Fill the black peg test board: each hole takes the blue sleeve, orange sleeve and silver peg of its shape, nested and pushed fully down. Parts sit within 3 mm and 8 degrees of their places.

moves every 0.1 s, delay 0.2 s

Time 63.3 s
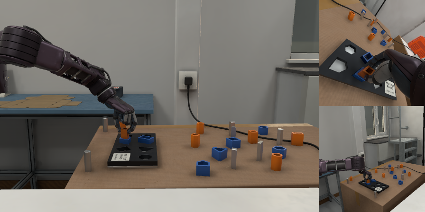C511 R471565480502600501598498483020t512521604i520553605m505554605r491535548l482535544e414497429

hold
hold
Rt501507499i500497499m500498500
Rt500502500i500499500m500499500
Rt500499500i500501500m500501500
Rt500497500i500503500m500503500
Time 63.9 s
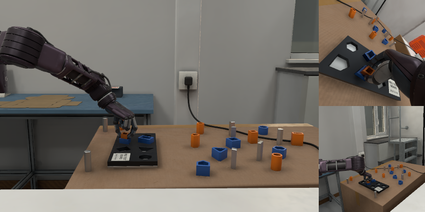C511 R471568479502600501598498483020t512520604i520553605m505553605r491535548l482535544e415498429

Rt500495500i500505500m500506500
Rt500484500i500519500m500520501r500499502l500500501
Rt500484500i500520500m500525500r501498503l500498504
Rt501490500m500516500r500499505
Rm500505500r500500504l500500503
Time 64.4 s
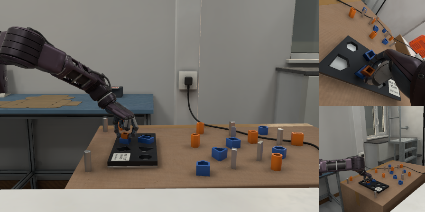C511 R471569479502600501598498483036t512513605i520561606m505562605r491535549l482535544e415498429

Rm500499501l501500501
R499498501m500498500r500500502l501500501
R499490501l500500501
R500481500l500500501
R506471496500499500500r500500501l500500501
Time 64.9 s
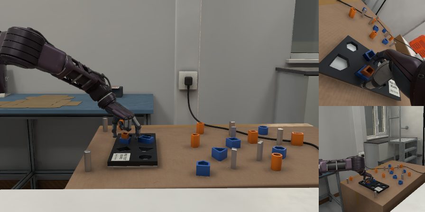C511 R471569479502600501598498483061t513503605i520575605m505576606r491534554l482533548e415498430

R513468491500497500500
R525475482500496501500
R534486476500496501500
R537495474500496500500
R534498477499496500500e504496505
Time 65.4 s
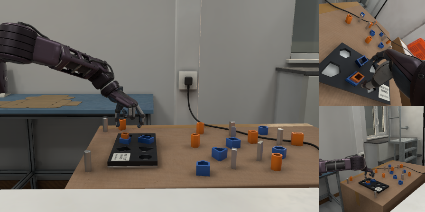C511 R476557476502600501599498486060t513503605i520575605m505575605r492534556l482533550e412495427

R526499483
R518498488
R508499494500499499500
hold
hold
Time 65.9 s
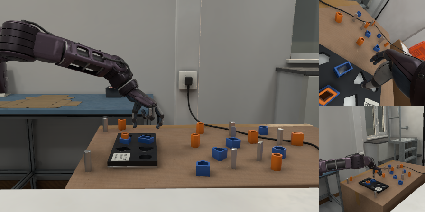C511 R491556466500600501600500490060t513503605i520575605m505575605r492534556l482533550e414494429

hold
R499500501
B502494505
B505485514
B509473525
